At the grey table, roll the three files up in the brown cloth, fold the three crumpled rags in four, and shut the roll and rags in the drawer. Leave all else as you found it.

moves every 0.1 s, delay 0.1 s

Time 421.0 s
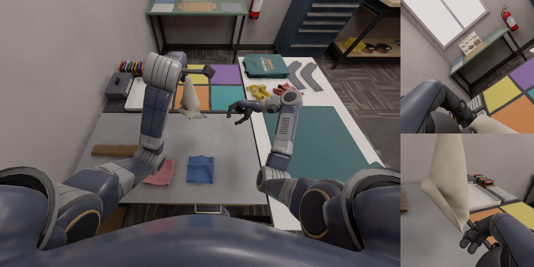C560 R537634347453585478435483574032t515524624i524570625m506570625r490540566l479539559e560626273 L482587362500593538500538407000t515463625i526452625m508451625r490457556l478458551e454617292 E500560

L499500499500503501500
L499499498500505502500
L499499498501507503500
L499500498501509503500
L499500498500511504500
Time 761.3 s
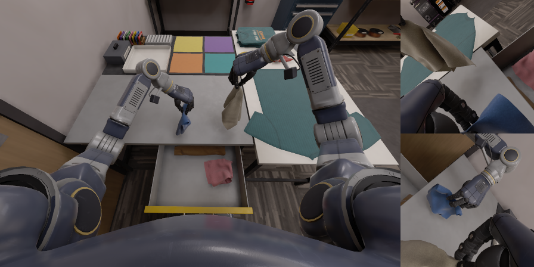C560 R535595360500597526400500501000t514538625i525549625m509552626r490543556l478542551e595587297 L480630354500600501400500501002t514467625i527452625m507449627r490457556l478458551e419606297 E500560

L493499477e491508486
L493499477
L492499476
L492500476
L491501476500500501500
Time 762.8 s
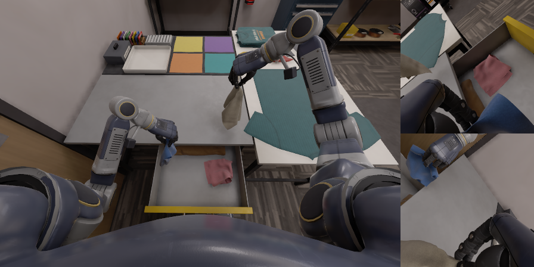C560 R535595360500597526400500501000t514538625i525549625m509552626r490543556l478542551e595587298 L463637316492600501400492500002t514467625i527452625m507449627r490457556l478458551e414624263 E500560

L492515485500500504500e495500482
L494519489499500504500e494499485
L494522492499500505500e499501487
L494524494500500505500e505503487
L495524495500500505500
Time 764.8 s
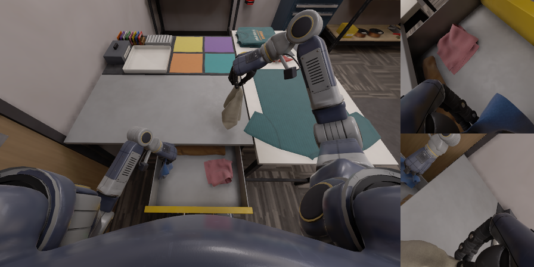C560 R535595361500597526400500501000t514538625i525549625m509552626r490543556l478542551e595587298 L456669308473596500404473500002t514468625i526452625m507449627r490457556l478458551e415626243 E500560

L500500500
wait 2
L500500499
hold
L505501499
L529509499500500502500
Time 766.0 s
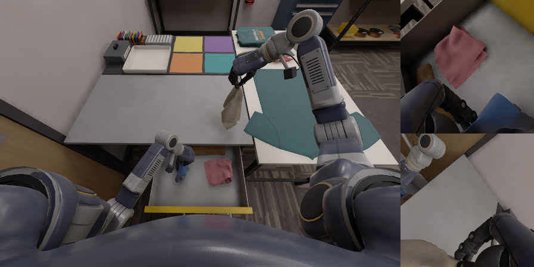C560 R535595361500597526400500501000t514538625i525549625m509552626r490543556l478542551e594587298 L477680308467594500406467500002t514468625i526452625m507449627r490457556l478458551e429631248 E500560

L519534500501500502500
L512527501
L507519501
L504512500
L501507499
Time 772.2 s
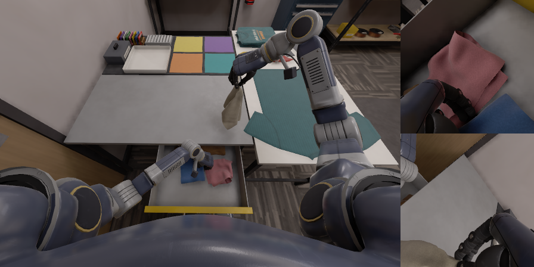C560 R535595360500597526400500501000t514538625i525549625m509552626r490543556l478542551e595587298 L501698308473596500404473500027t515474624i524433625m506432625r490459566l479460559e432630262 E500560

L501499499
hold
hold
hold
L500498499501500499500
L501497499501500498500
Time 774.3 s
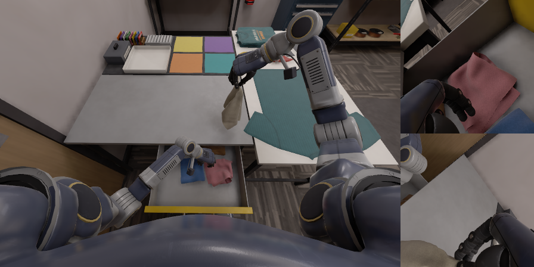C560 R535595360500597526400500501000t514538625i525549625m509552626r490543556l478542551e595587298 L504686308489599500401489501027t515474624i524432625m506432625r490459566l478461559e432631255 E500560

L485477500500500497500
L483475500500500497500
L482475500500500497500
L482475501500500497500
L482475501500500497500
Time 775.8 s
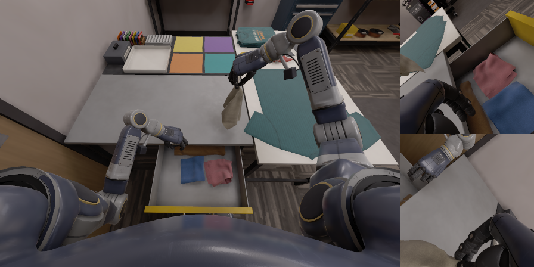C560 R535595360500597526400500501000t514538625i525549625m509552626r490543556l478542551e595587298 L468651320500600500400500501027t515474624i524432625m506432625r490459566l478461559e421628256 E500560

L482491507
L491495503
hold
hold
hold
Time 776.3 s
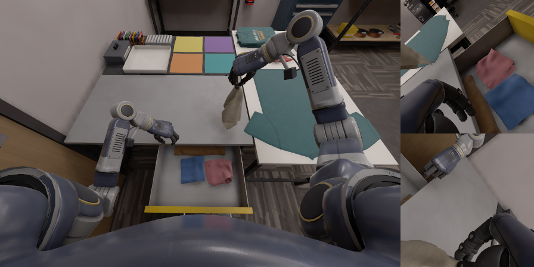C560 R535595360500597526400500501000t514538625i525549625m509552626r490543556l478542551e595587298 L460647324500600500400500501027t515474624i524432625m506432625r490459566l478461559e416626260 E500560

hold
hold
hold
hold
hold
hold
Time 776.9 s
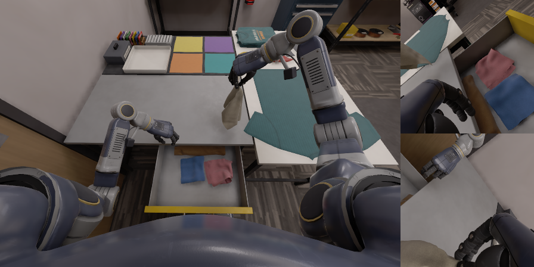C560 R535595360500597526400500501000t514538625i525549625m509552626r490543556l478542551e595587298 L460647324500600500400500501027t515474624i524432625m506432625r490459566l478461559e416626260 E500560

hold
hold
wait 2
L501502497502500500500
L502505494503500500500
L504509490504500500500
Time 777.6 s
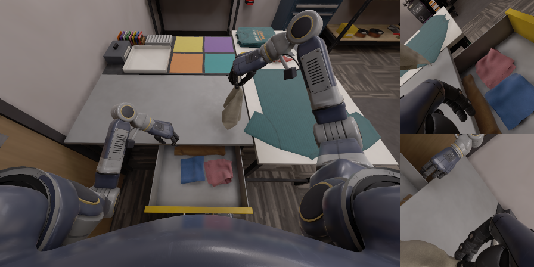C560 R535595360500597526400500501000t514538625i525549625m509552626r490543556l478542551e595587298 L460648323500600502400500501027t515474624i524432625m506432625r490459566l478461559e417626259 E500560

L506513486506500500500
L508515484508500500500
L508516483509500501500
L508515485508500501500
L508512487507500500500
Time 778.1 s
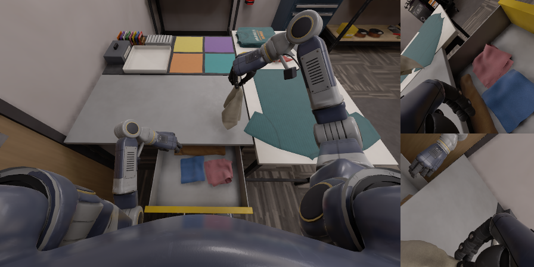C560 R535595360500597526400500501000t514538625i525549625m509552626r490543556l478542551e595587298 L464656316500599515400500501027t515474624i524432625m506432625r490459566l478461559e438632244 E500560

L507513487507500500500
L508516484507500501500
L508519481508501501500
L508520481509501500500
L507520483509501499500
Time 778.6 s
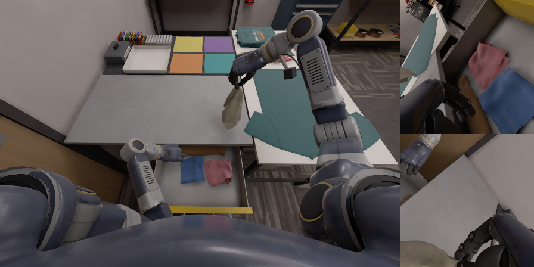C560 R535595361500597526400500501000t514538625i525549625m509552626r490543556l478542551e595587298 L468665309501595530400501501027t515474624i524432625m506432625r490459566l478461559e475625233 E500560

L506520486508501498500
L506520488507501498500e518487494
L505520489507502497500e520487501
L505520491508502496500e514490503
L505520491508502497500e507494500
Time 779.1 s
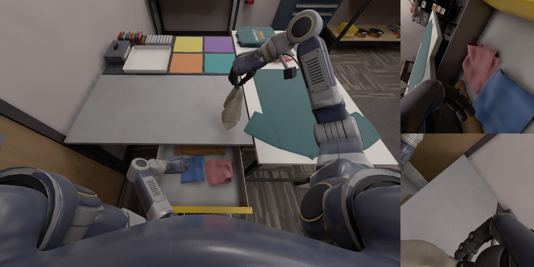C560 R535595361500597526400500501000t514538625i525549625m509552626r490543556l478542551e595587298 L472676303506589544400505504027t515474624i524432625m506432625r490459566l478461559e488616228 E500560

L505519491508502497500e503498498
L504518491507502497500e500500499
L504516492506501497500
L503512494504501497500
L502507496503501498500
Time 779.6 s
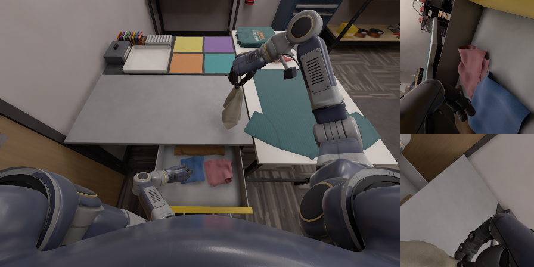C560 R535595361500597526400500501000t514538625i525549625m509552626r490543556l478542551e595587298 L475686299513582556401510508027t515474624i524432625m506432625r490459566l478461559e490614227 E500560

L500503498
hold
hold
hold
L503499501497500501500t500502500i500498500m500498501
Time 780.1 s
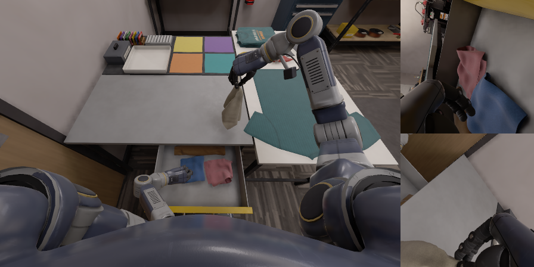C560 R535595361500597526400500501000t514538625i525549625m509552626r490543556l478542551e595587298 L476687298514581557401511509027t515474624i524432625m506432625r490459566l478461559e489614227 E500560

L508499503494499502500t500504500i500496500m500496501
L513498505491498502500i500496500
L517497507488498503500m500498500
L518497508487498504500e505497505
L517497508488498504500e505498507
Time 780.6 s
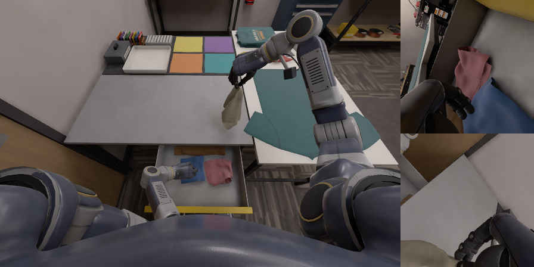C560 R535595361500597526400500501000t514538625i525549625m509552626r490543556l478542551e595587298 L482687301509590543400508505035t515478624i524428625m506428626r490459566l478461559e490613226 E500560

L517497508488498503500e503500508
L518497508488498503500e503501510
L517498508488498503500e503501512
L516500508488498502500e502502514
L513503507490498502500e501503516
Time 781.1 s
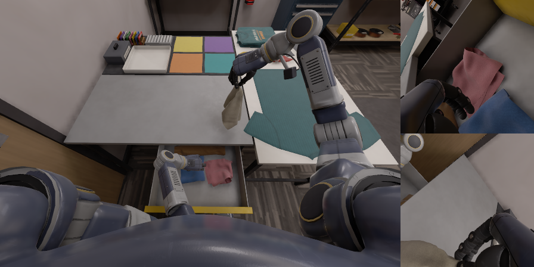C560 R535595361500597526400500501000t514538625i525549625m509552626r490543556l478542551e595587298 L492686305501598521400501500035t515478624i524428625m506428626r490459566l478461559e493613231 E500560

L510506505491499501500
L509508504491499500500
L509509504492499499500
L507509503494500499500
L504509502496500500500
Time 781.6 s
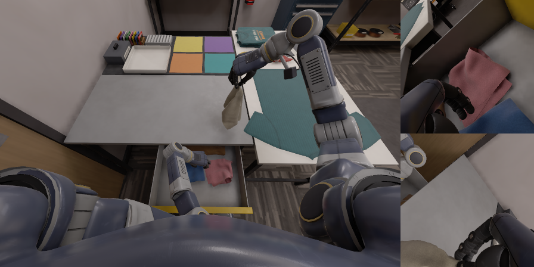C560 R535595361500597526400500501000t514538625i525549625m509552626r490543556l478542551e595587298 L498690307500600503400500498035t515478624i524428625m506428626r490459566l478461559e493615240 E500560

L502509501498499500500
L500509499
L500508499
L499508500
L499509500
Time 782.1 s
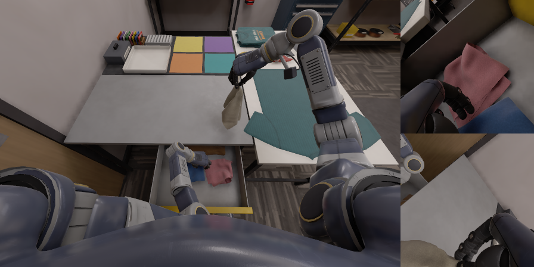C560 R535595361500597526400500501000t514538625i525549625m509552626r490543556l478542551e595587298 L499695308499600500400499497035t515478624i524428625m506428626r490459566l478461559e491616243 E500560

L499509499e499501505
L500506499
L500504499
hold
hold
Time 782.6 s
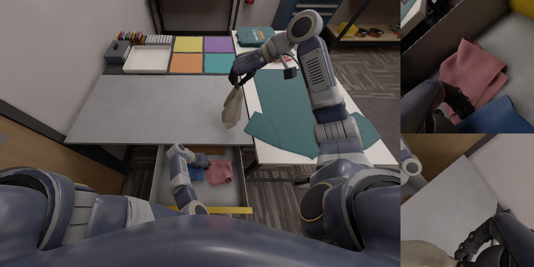C560 R535595361500597526400500501000t514538625i525549625m509552626r490543556l478542551e595587298 L499699308499600500400499497035t515478624i524428625m506428626r490459566l478461559e490617244 E500560

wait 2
L498500499t500495500i500505500m500506500
L497500499
L497500499t500495500i500505500m500506500
L497500499t500496500i500505500m500506500
L497499499t500496500i500505500m500506500
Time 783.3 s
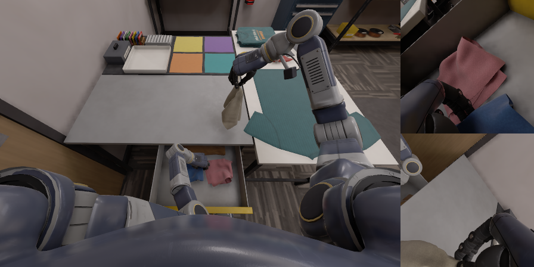C560 R535595361500597526400500501000t514538625i525549625m509552626r490543556l478542551e595587298 L498699308499600500400499497024t515473624i524434625m506435626r490459566l478461559e490617244 E500560

L497499499t500496500i500505500m500506500
L496500499t500496500i500505500m500506500
L496500499t500496500i500505500m500506500
L496500499t500495500i500506500m500506500
L497500499t500495500i500506500m500506499
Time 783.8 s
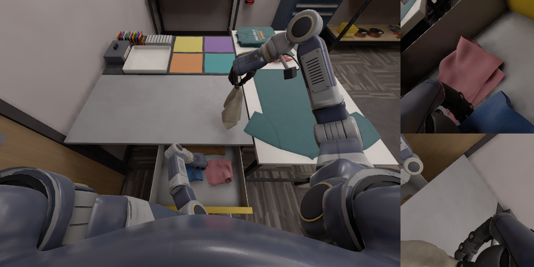C560 R535595361500597526400500501000t514538625i525549625m509552626r490543556l478542551e595587298 L496699308500600500400500497010t515468625i524441626m506444626r490459566l478461559e490617244 E500560

L497500500t500494500i500506500m500507499
L496500500t500493499i500507499m500507499
Lt500495499i499508498m500507499
Lt501491498i499505499m499504498
L499500499t502480494i497509497m498508495r500500498l501500499
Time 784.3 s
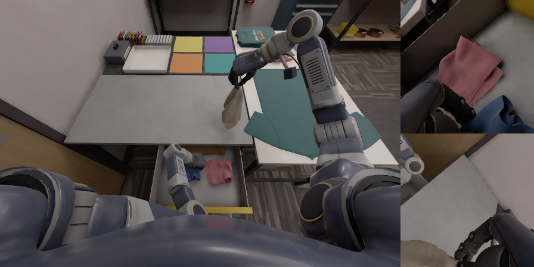C560 R535595361500597526400500501000t514538625i525549625m509552626r490543556l478542551e595587298 L495699308500600500400500497005t515468626i525448626m507449627r490459566l478461559e489618245 E500560

Lt503470489i496513495m498513493r500500497l501500497
Lt504467487i496514494m499514492
Lm499514492r500500497l501500497
Lr500500497
Ll500500498
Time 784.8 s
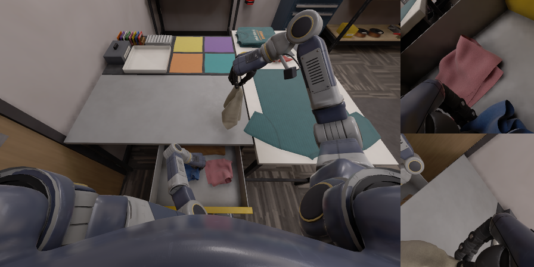C560 R535595361500597526400500501000t514538625i525549625m509552626r490543556l478542551e595587298 L495699308499600500400499497002t514467626i525450626m506450626r491460562l479461556e489618244 E500560

Lr499500497l500500498
Lm497514492l500500498
Li495513494r500499497l500499498
hold
L499498499l500499499
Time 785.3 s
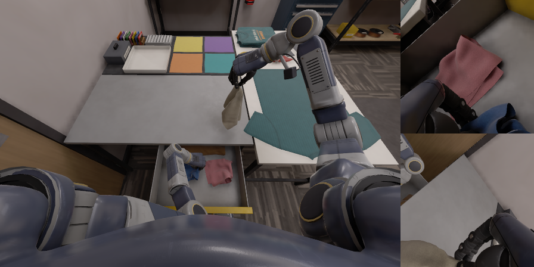C560 R535595361500597526400500501000t514538625i525549625m509552626r490543556l478542551e595587298 L495699308499600500400499497002t514467626i525451625m506450626r490459558l479460552e489618244 E500560

L499496499i495512495r499499499l500499499
L499494499
L498491499i494511495r500499499l500499499
L498490499499501499500t504467486r500498499
L498490500t505467487i494511495m499515492
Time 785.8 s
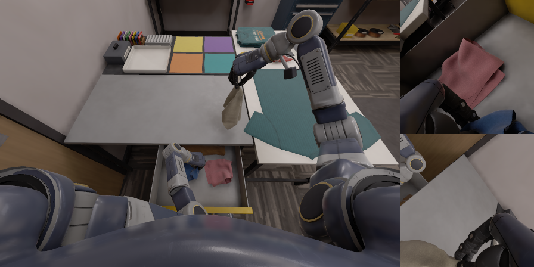C560 R535595361500597526400500501000t514538625i525549625m509552626r490543556l478542551e595587298 L495696307500600500400500497001t513466626i525451625m506450626r490458556l478458551e490617244 E500560

L498491500500500500500
L498491499i495513495e504496500
L499492499
L499494499
hold
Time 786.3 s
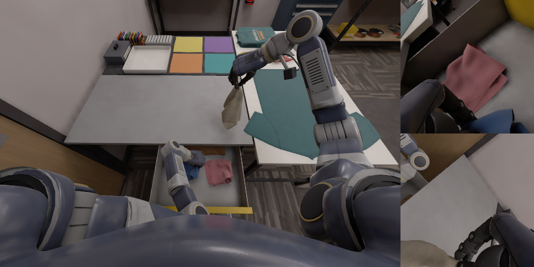C560 R535595361500597526400500501000t514538625i525549625m509552626r490543556l478542551e595587298 L494692308500600500400500498001t513466626i521449626m505450626r490457556l478458551e491616244 E500560

hold
hold
L498497500
L496495500
L494492499
L492490499
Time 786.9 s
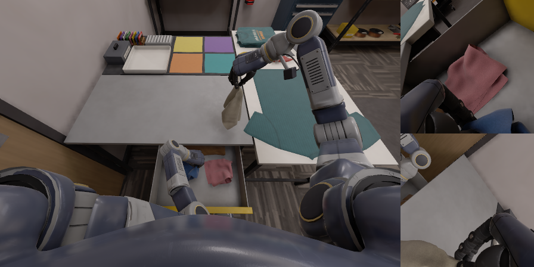C560 R535595361500597526400500501000t514538625i525549625m509552626r490543556l478542551e595587298 L493690308500600500400500498001t513466626i521449626m505450626r490457556l478458551e491616243 E500560

L492489499
L492489499
L493489500
L492489500
L491490499500500501500e502499503
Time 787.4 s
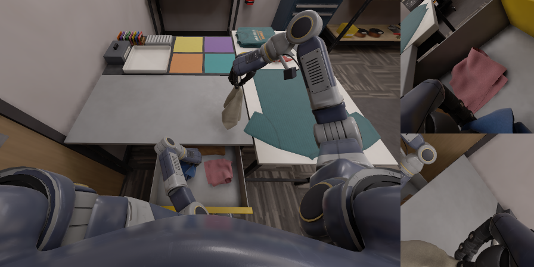C560 R535595361500597526400500501000t514538625i525549625m509552626r490543556l478542551e595587298 L489684308500600500400500498001t513466626i521449626m505450626r490457556l478458551e491617243 E500560

L492491499500500502500
L492490499500500502500
L491490499500500503500
L490491499500500503500
L490491499500500503500
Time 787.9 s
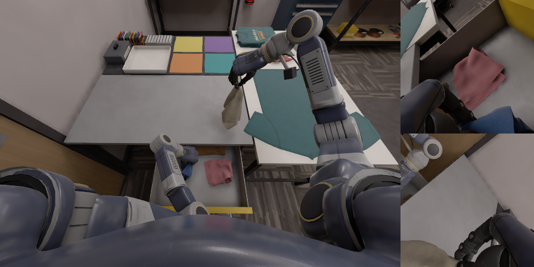C560 R535595361500597526400500501000t514538625i525549625m509552626r490543556l478542551e595587298 L484678308496600500400496498001t513466626i521449626m505450626r490457556l478458551e491616243 E500560

L491491499500500503500
L491491499500500503500
L492493500500500503500
L495495500
L497498499
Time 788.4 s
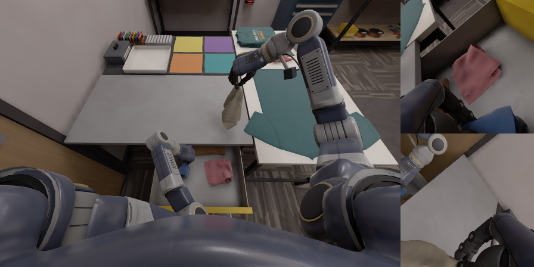C560 R535595361500597526400500501000t514538625i525549625m509552626r490543556l478542551e595587298 L480674308490600500401490497001t513466626i521449626m505451626r490457556l478458551e490617243 E500560

hold
hold
hold
L500499499
hold
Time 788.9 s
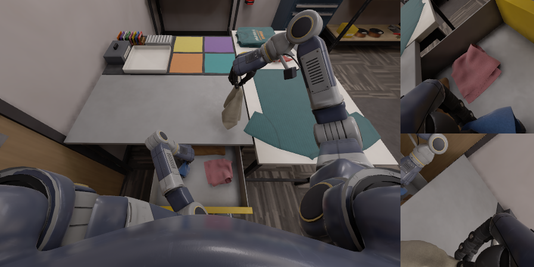C560 R535595361500597526400500501000t514538625i525549625m509552626r490543556l478542551e595587298 L479674308490600500401490497001t513466626i521449626m505451626r490457556l478458551e490617243 E500560

hold
hold
hold
hold
hold
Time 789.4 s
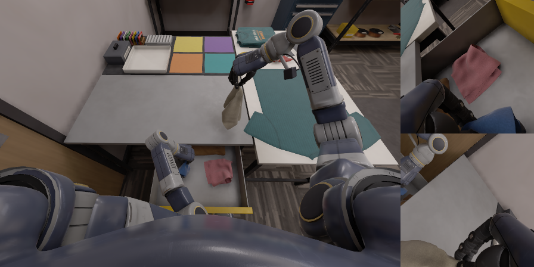C560 R535595361500597526400500501000t514538625i525549625m509552626r490543556l478542551e595587298 L480674308490600500401490497001t513466626i521449626m505451626r490457556l478458551e490617243 E500560

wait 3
L499497499
L498495499500500501500
L498492499e503498502
L499489499500500501500e504497502
L499489499500500502500
L497489499
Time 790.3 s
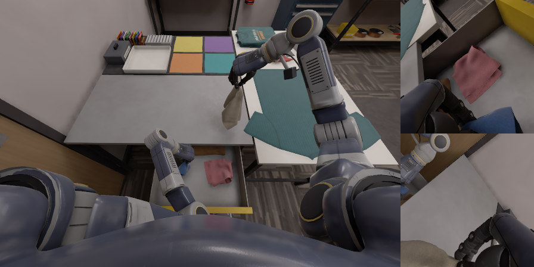C560 R535595361500597526400500501000t514538625i525549625m509552626r490543556l478542551e595587298 L479670308489599500401489498001t513466626i521449626m505451626r490457556l478458551e491616244 E500560

L496490499500500501500
L493492499500500502500
L487496499500501502500
L483498499500501502500
L482498499
